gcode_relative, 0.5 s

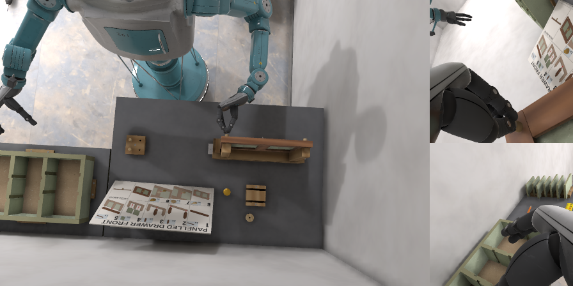R 487 -339 1165, 78 29 -55, 26 -96 -13, 96, tips 15 -12 123, 21 106 124, 4 106 125. L 438 338 1033, 100 1 7, 1 98 -18, 0, tips 15 -42 124, 24 -51 126, 6 -50 124. Base. Camera 637 298 2244, -12 0 -99, -5 100 0

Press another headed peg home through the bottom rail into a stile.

T2 G91 G1 X-5.3 Y-0.2 Z0.4 A0.0 B0.0 C0.0 S20.3
T2 M100 (thumb) 0.0 14.2 0.4
T2 M100 (index) 0.3 -14.0 -0.5
T2 M100 (middle) 0.1 -11.3 0.6
